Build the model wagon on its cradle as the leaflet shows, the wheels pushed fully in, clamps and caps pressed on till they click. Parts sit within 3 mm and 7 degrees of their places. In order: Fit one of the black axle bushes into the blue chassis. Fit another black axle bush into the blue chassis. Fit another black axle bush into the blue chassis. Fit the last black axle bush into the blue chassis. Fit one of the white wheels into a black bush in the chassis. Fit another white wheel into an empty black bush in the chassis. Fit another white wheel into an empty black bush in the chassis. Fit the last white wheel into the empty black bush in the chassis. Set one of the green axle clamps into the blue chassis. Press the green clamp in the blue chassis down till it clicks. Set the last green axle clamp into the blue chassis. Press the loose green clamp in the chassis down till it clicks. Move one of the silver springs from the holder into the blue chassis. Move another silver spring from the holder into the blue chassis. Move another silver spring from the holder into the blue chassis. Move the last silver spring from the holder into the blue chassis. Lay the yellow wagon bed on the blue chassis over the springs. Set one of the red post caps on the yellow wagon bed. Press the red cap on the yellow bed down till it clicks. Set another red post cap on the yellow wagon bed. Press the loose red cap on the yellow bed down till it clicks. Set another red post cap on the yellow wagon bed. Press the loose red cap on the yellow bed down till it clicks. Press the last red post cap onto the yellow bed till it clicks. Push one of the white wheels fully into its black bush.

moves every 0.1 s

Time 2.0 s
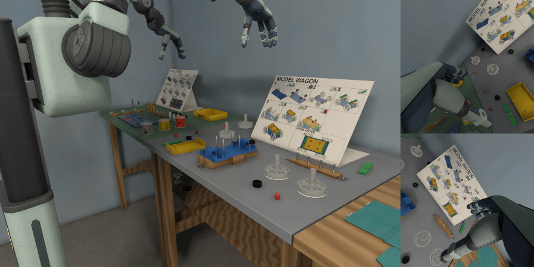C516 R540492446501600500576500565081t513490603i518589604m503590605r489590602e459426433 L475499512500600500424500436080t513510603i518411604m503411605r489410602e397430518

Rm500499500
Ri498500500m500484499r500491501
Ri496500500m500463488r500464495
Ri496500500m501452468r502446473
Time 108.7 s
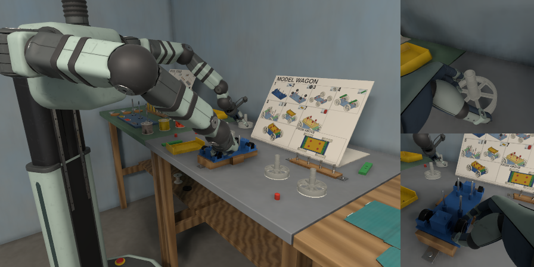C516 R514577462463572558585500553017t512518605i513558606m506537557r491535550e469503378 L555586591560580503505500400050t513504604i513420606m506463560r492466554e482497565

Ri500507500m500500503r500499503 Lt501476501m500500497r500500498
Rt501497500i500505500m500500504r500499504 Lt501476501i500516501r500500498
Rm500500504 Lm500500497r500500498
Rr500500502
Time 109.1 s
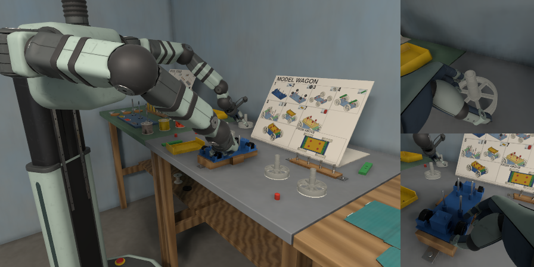C516 R514577462463572558585500553025t513514605i513564606m506537561r491534554e469503378 L555586591560580503505500400050t513505604i513421607m506463557r492466552e482497565

R499499500 Lm500500497r500500498
R499494500r500500501e499499498 L499498499
R499488500e498495495 L499496499
R499489499 Lm500499498r500499498
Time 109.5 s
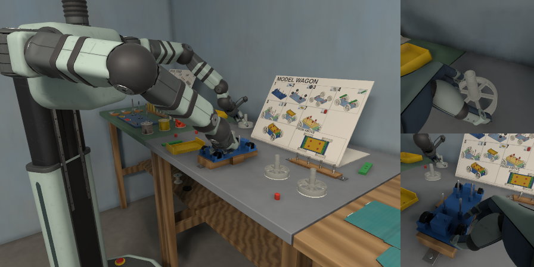C516 R514575463463572559585500553025t513514605i513564606m506537562r491534555e469503377 L555586591560580503505500400050t513505604i512421606m506463554r492466550e481497565

hold
hold
hold
R497494487496505500500t500498500i500502500 L499494500t501476501r500499499
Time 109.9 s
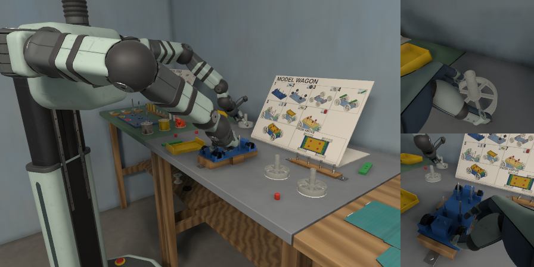C516 R514574462463572558585500553025t513514605i513564606m506537562r491534555e469502377 L555586591560580503505500400050t513505604i512421606m506462553r492465548e481497565

R496488473493511500500t500495500i500506500 L498488499
R495486464492514500500t500491500i500509500 L498475497501501499500
R494488460491515501500t500489500i500511500 L498463495502502499500
R494488458490515501500t500488500i500511500 L500455489505505497500
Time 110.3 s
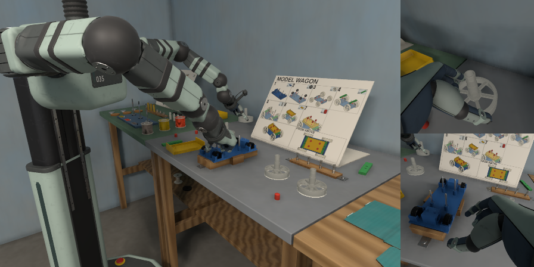C516 R512569448474579556593506535037t513506605i513573606m506537562r491534555e463491366 L555576590561580503503501400050t513505604i512421606m506462553r492464547e475494570

R495489459489515501500t500488500i500511500 L502453483508508495500
R495490460490515501500t500489499i500511499 L502458479509511493500
R496490459490516501500t500491498i500508498e484481484 L503463475510513492500
R495491459490516501500e485483487 L503469474511513492500
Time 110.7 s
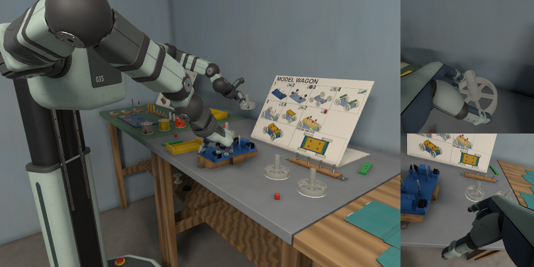C516 R510565430485586548599512510057t513492604i513586605m506537562r491534555e456481358 L557557581569573502488514402050t513505604i512421606m506462553r492464547e461497577

R495491459490515501500t500497499e486481490 L503474474512513492500
R495492459489515501500e487482492 L502478474512513492500
R496492460489515501500 L502480474511513491500
R496492460490515501500 L501482475511513491500
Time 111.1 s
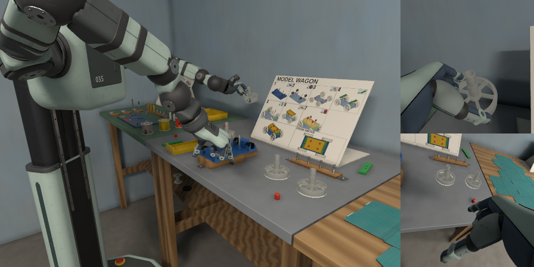C516 R508561412493593536598513485060t512489603i513586605m506537562r491534555e449473354 L558546570577563500473533410050t513505604i512421606m506462553r492464547e455500579

R496492460490516501500 L501483474511514492500
R495492460490516501500 L501485474512514492500
R495493460490515501500 L501487474512513491500
R496493459489515501500 L501488474512513491500
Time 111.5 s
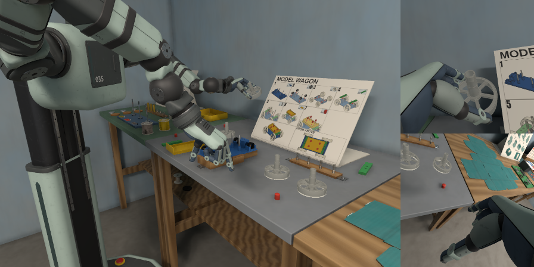C516 R506558394499597523591511460060t512489603i513586605m506537562r491534555e445467353 L559540558584554493461551423050t513505604i512421606m506462553r492464547e459499578

R496493459489516501500e498491503 L500489475512513491500
R496493460490516501500 L500489475512514491500
R496495461490516501500 L500490475511514492500
R496496465491514501500 L499491475511513492500
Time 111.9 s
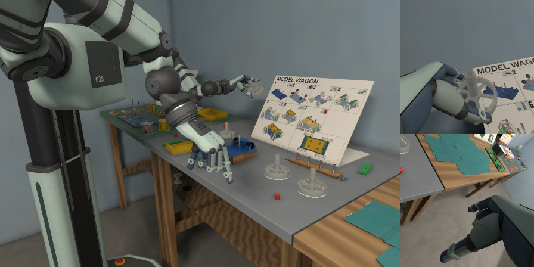C516 R504556376500600508579505438060t512489603i513586605m506537562r491534555e444463355 L559535547588544484455568442050t513505604i512421606m506462553r492464547e465498575

R497497470492511500500 L499491475511513491500
R498499478494508500500 L499492476511513492500
R498501486496505500500 L499493476511513492500
R498501493498503500500 L499494476511513492500
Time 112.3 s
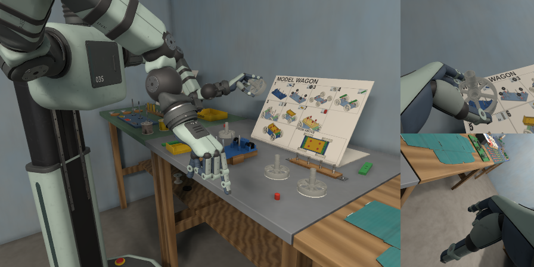C516 R503555366500600499570499428060t512489603i513586605m506537562r491534555e445462356 L559532536589536473456582463050t513505604i512421606m506462553r492464547e470499573

R498500497 L499495476512513492500e508504495
L498495477512513492500e504506497
L498496477511514492500e504505497
L498496478511514492500e506504496
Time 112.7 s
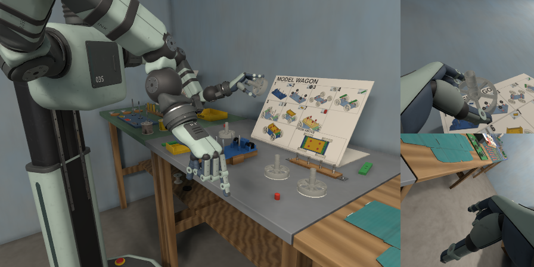C516 R502555365500600499569499428060t512489603i513586605m506537562r491534555e445462356 L558530526587530461462591487050t513505604i512421606m506462553r492464547e473500571

R499500500 L498497478511513492500e508502495
L498498478511513492500e509503494
L499498478511513492500t500475501i501515502e507504495
L498499479511513492500e507504495
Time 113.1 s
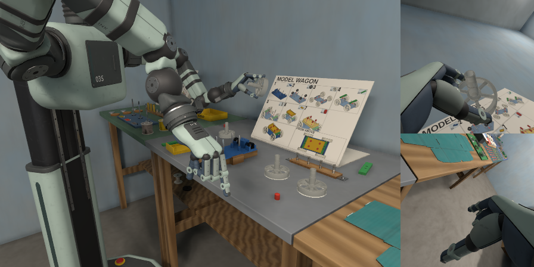C516 R503555365500600499569499428060t512489603i513586605m506537562r491534555e446462357 L558529516582527449474596508050t513505604i512421607m506462553r492464547e475502569

L498500480512513492500e505505496
L498500480512513492500
L498501480511513492500
L498500479511513492500
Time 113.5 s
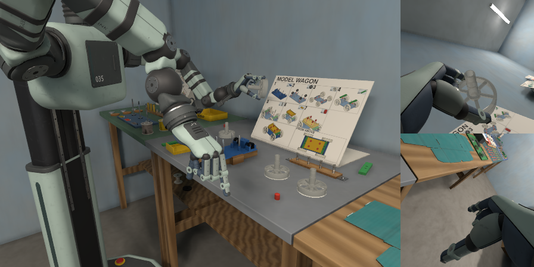C516 R503555365500600499569499428060t512489603i513586605m506537562r491534555e446462357 L557530507574526438490595529050t512504604i513420606m506462553r492464547e478503567

L498502480511513493500
L498503481512514493500
L498504481512514492500e511505490
L498505481511513492500
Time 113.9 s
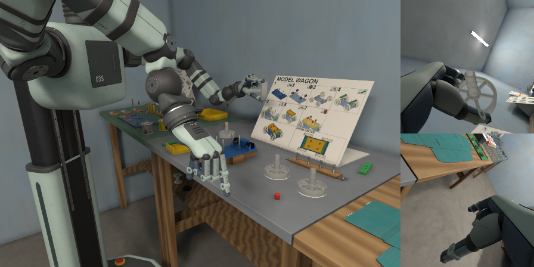C516 R503555365500600499569499428060t512489603i513586605m506537562r491534555e446462356 L556532499564529429509589545050t512504604i513420606m506462553r492464547e483504563

L498506481511512492500
L498506481511513492500t502476501
L498507482512513492500
L498509482512513492500e513506485
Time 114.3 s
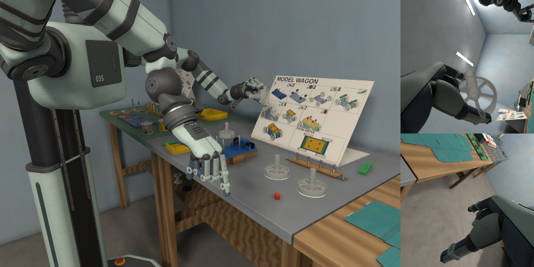C516 R503555365500600499569499428060t512489603i513586605m506537562r491534555e446462357 L555535491553534423529578555050t512504604i513420606m506462553r492464547e489505557

L498511482511513492500e512508485
L497513482511513493500
L497512483511512493500
L498508489507507495500
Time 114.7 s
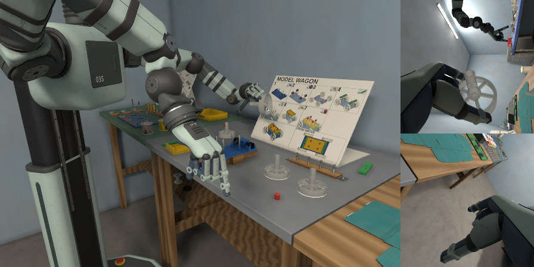C516 R503555365500600499569499428060t512489603i513586605m506537562r491534555e445462357 L554541483542541419549564559050t512504604i513420606m506462553r492464547e494507550

hold
hold
hold
hold
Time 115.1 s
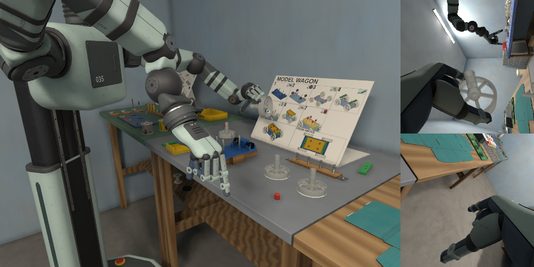C516 R502555365500600499569499428060t512489603i513586605m506537562r491534555e445462357 L554542482542542419551562559050t512504604i513420606m506462553r492464547e494507549

hold
hold
hold
L497508492505506497500
L497519485510512493500
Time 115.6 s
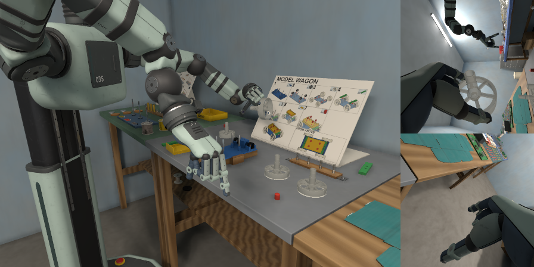C516 R502555365500600499569499428060t512489603i513586605m506537562r491534555e445462356 L554545480538545419557558559050t512504604i513420606m506462553r492464547e495508547

L497527482511513492500
L497532483511512492500
L497539485511512492500
L497545487510511493500
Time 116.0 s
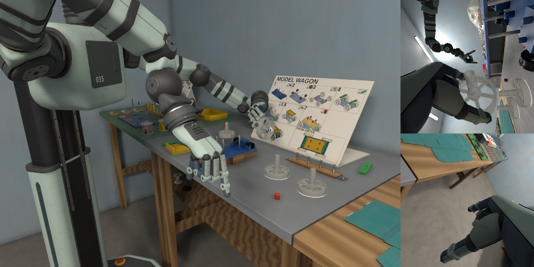C516 R503555365500600499569499428060t512489603i513586605m506537562r491534555e445462357 L553562473529553420574540554050t513504604i513420606m506462553r492464547e499519534

L497544491507507496500
L498537494504504498500
L498527497
L498518499501500499500
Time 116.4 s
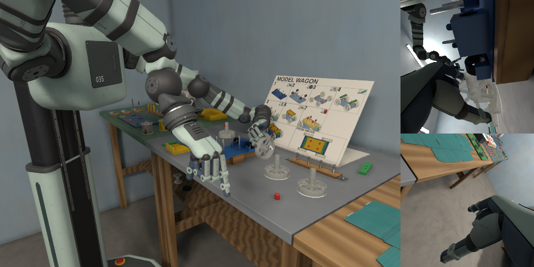C516 R503555365500600499569499428060t512489603i513586605m506537562r491534555e445462357 L552577471526556421578536551050t513504604i513420606m506462553r492464547e497529523

L498508500
L499501500
Lt503476501
hold
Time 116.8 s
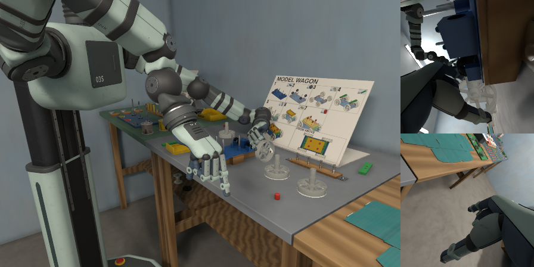C516 R503555365500600499569499428060t512489603i513586605m506537562r491534555e445462356 L552579471527556421578535552050t513504605i513420606m506462553r492464547e497530521

hold
hold
Lt500476501
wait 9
Lt499476501
hold
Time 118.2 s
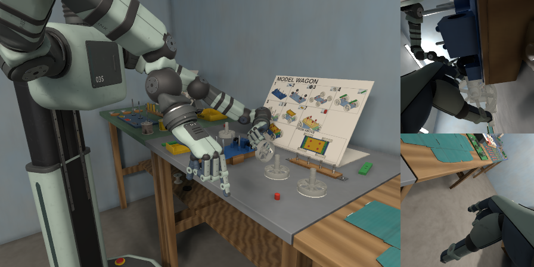C516 R503555365500600499569499428060t512489603i513586605m506537562r491534555e445462357 L552578471527556422578535552050t514503605i513420606m506462553r492464547e497530521

hold
hold
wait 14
Lt502476501
hold
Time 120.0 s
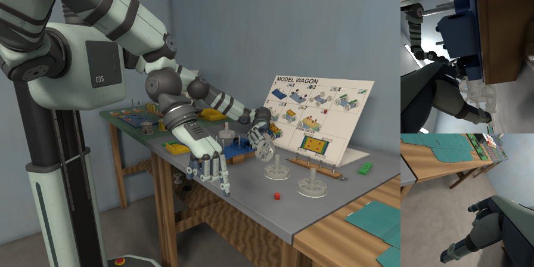C516 R503555365500600499569499428060t512489603i513586605m506537562r491534555e445462357 L552579471527556422578535552050t512503605i513420606m506462553r492464547e497530521

hold
hold
hold
hold
hold
hold
hold
hold
hold
hold
hold
hold
hold
hold
hold
hold
hold
hold
hold
hold
hold
hold
hold
hold
hold
hold
hold
hold
hold
hold
hold
Lt500476501i500515502
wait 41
L497499501
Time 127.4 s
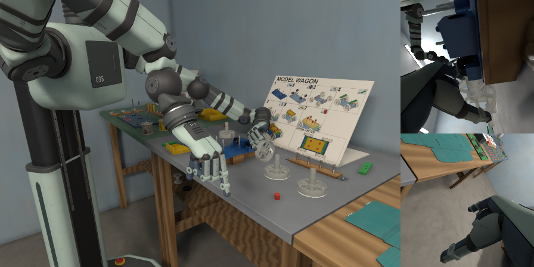C516 R503555365500600499569499428060t512489603i513586605m506537562r491534555e445462357 L552578471527556422578535552049t513503605i512419606m506462553r492464547e497530521

L496499504500501500500
L495499505
L495499505
L494499504
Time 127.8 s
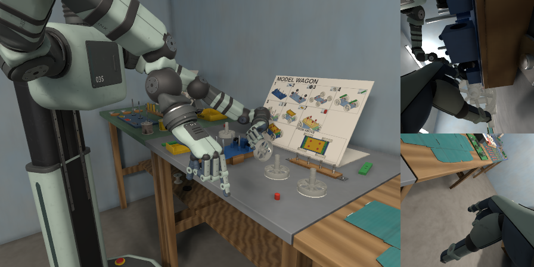C516 R503555365500600499569499428060t512489603i513586605m506537562r491534555e445462357 L551579473526556421578535551049t513503605i512419606m506462553r492464547e497530523

L494499504
L495499505
L495499504
L495498504
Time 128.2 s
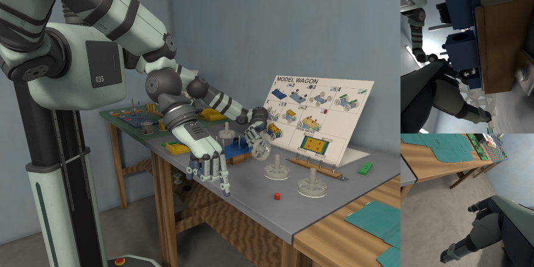C516 R503555365500600499569499428060t512489603i513586605m506537562r491534555e445462357 L550579475526556421578535551049t513503605i512419606m506462553r492464547e496530525

L495498505
L494499505
L494499504
L495498504
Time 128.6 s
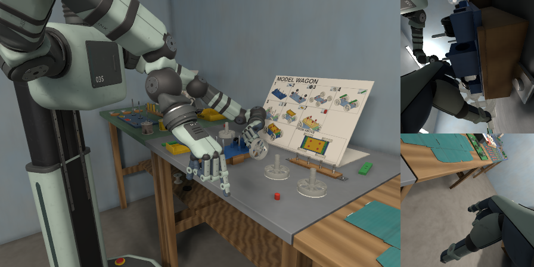C516 R503555365500600499569499428060t512489603i513586605m506537562r491534555e445462357 L548579478526556421578535551049t513503605i512419606m506462553r492464547e495530528

L495498504
L495499504
L495499504t499477501i501517502
L495499504
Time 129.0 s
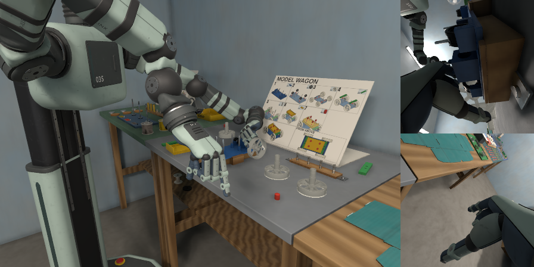C516 R503555365500600499569499428060t512489603i513586605m506537562r491534555e445462357 L547579480526556421579535551049t512502605i512418606m506462553r492464547e495529530

L495499504
L495499505
L494498504t502479500
L494498504
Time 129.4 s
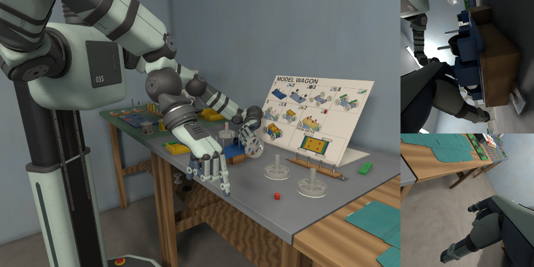C516 R503555365500600499569499428060t512489603i513586605m506537562r491534555e445462357 L546579482526556421578535551048t511501605i513418606m506462553r492464547e494529532

L495498504
L496499503
hold
hold
hold
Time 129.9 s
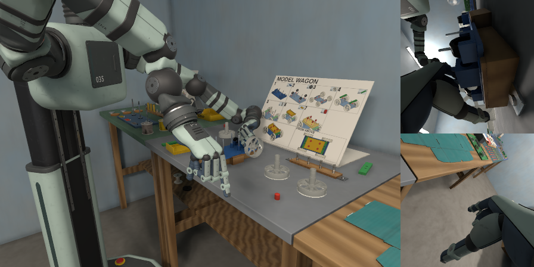C516 R503555365500600499569499428060t512489603i513586605m506537562r491534555e445462356 L545579483526556421578535551048t511501605i512418606m506462553r492464547e494528533

Lt504479501
hold
hold
hold
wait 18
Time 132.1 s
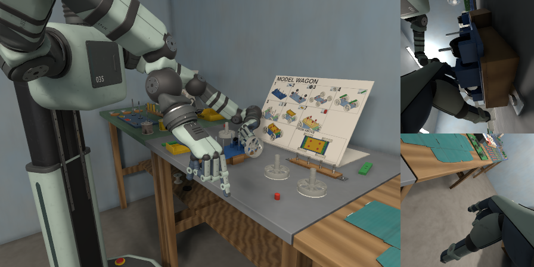C516 R503555365500600499569499428060t512489603i513586605m506537562r491534555e445462356 L545579483526556421579535551049t512502605i512418606m506462553r492464547e494528534

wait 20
Lt504479501i500519502
hold
hold
hold
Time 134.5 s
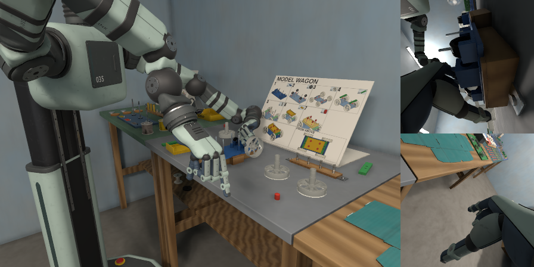C516 R503555365500600499569499428060t512489603i513586605m506537562r491534555e445462356 L545579483526556421579535551049t513502605i511419606m506462553r492464547e494528534

hold
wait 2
Lt501478500i502518502
hold
hold
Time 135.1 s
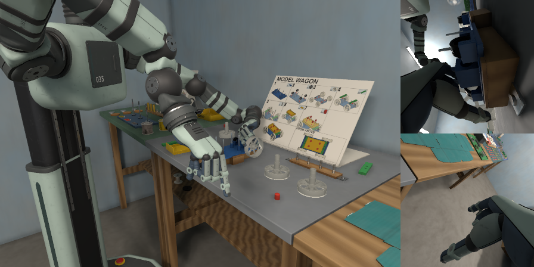C516 R503555365500600499569499428060t512489603i513586605m506537562r491534555e445462356 L545579483526556421579535551049t513502605i511419606m506462553r492464547e494528534

hold
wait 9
Lt501479501i502518502
hold
hold
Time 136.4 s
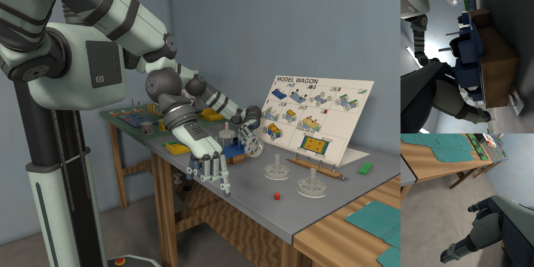C516 R503555365500600499569499428060t512489603i513586605m506537562r491534555e445462356 L545579483526556421578535551049t512502605i512419606m506462553r492464547e494528534

hold
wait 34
Lt503478501
hold
hold
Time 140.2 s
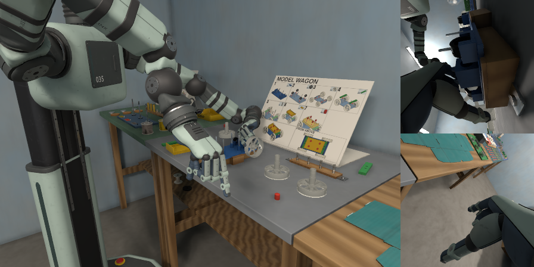C516 R503555365500600499569499428060t512489603i513586605m506537562r491534555e445462356 L545579483526556421578535551049t512502605i512419606m506462553r492464547e494528534

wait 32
Lt501479501
hold
hold
hold
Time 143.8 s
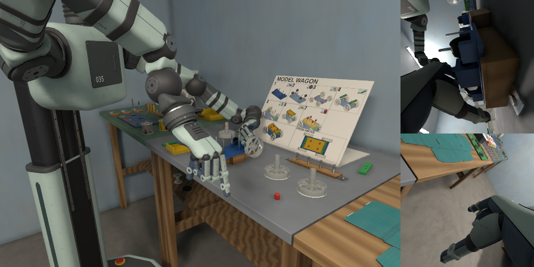C516 R503555365500600499569499428060t512489603i513586605m506537562r491534555e445462356 L545579483526556421578535551049t512502605i512419606m506462553r492464547e494528534

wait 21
Lt503479501i501518502
hold
hold
hold
hold
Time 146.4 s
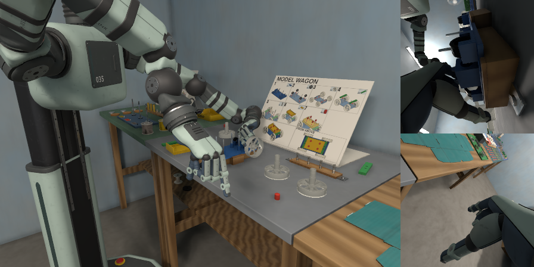C516 R503555365500600499569499428060t512489603i513586605m506537562r491534555e445462356 L545579483526556421578535551049t512502605i511419606m506462553r492464547e494528534

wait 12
Lt501479501i502519502
hold
hold
hold
hold
hold
hold
hold
hold
hold
hold
L498499500
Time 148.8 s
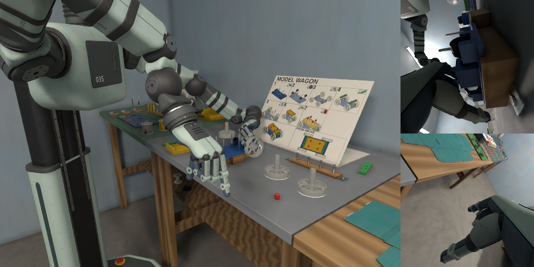C516 R503555365500600499569499428060t512489603i513586605m506537562r491534555e445462356 L545579483526556421578535551049t512502605i512419606m506462553r492464547e494528534

hold
hold
hold
hold
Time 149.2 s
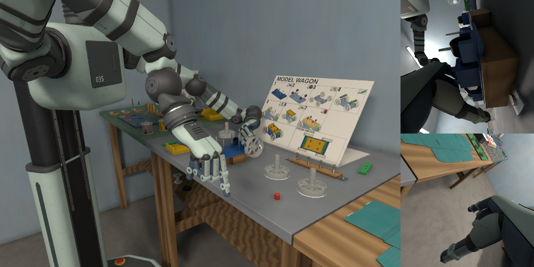C516 R503555365500600499569499428060t512489603i513586605m506537562r491534555e445462356 L545579483526556421578535551049t512502605i512419606m506462553r492464547e494529533

L498499500
hold
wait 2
Lt502486501i501512502
Lt500497501i500503501
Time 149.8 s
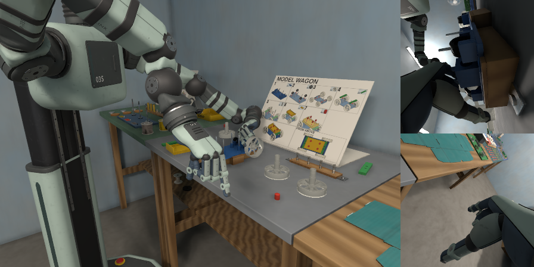C516 R503555365500600499569499428060t512489603i513586605m506537562r491534555e445462357 L545579483526556421578535551049t512502605i512419606m506462553r492464547e494529533

Lt500501500i500499500
hold
Lt500500501
Lt500500501i500499500
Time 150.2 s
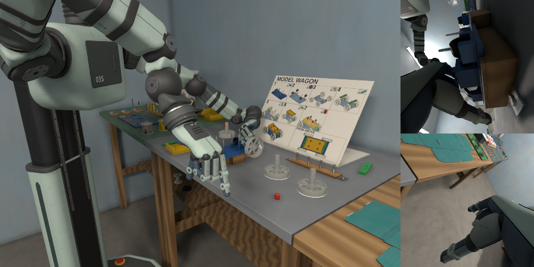C516 R503555365500600499569499428060t512489603i513586605m506537562r491534555e445462357 L545579483526556421579535551053t512505605i512417606m506462553r492464547e494529533

Lt500503499i500498499
Lt500503499i500497499
Li500498499
Lt500501500
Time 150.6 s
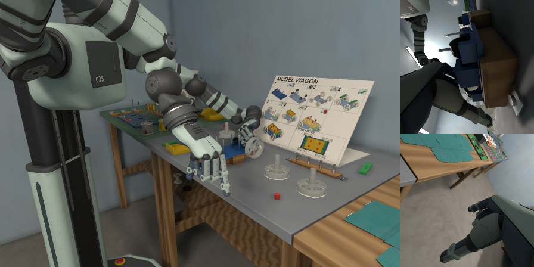C516 R503555365500600499569499428060t512489603i513586605m506537562r491534555e445462357 L545579483526556421579535551055t512508604i512417606m506462553r492464547e494529533

Lt500502500i500496499m500501504r500501504
Lt501502499i501495498m500500505r500502505
Lm500500505r500502505
Lt501502500i501496499m499500505r500501504
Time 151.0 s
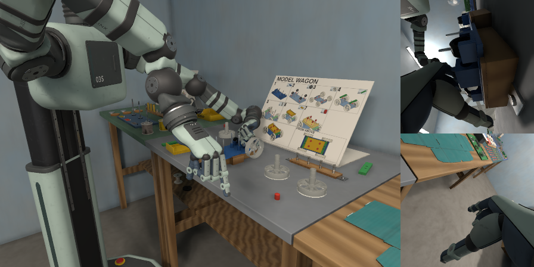C516 R503555365500600499569499428060t512489603i513586605m506537562r491534555e445462357 L545579483526556421579535551057t512509603i513415605m506463558r492466552e494529533

Lm499501504r500500503
Lm500501504
hold
Lm500500501r500500501
hold
Li500499499
hold
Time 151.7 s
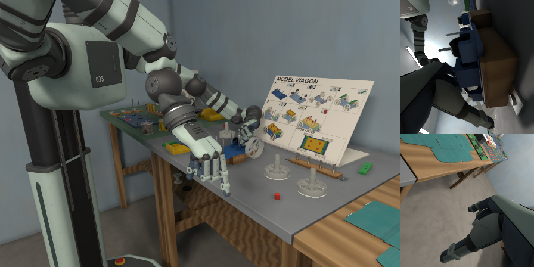C516 R503555365500600499569499428060t512489603i513586605m506537562r491534555e445462357 L545579483526556421579535551060t513511603i513412604m505464562r492466555e494529533

hold
hold
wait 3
L499496500
L501488502
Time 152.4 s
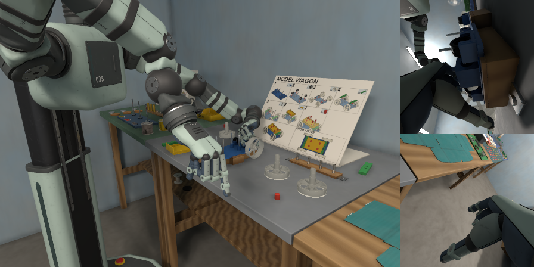C516 R503555365500600499569499428060t512489603i513586605m506537562r491534555e445462357 L545578483526556421579535551059t513511603i513414605m505464562r492466555e494528533

L503480505
L503478505
L504479500500500501500
L506482486500499503500
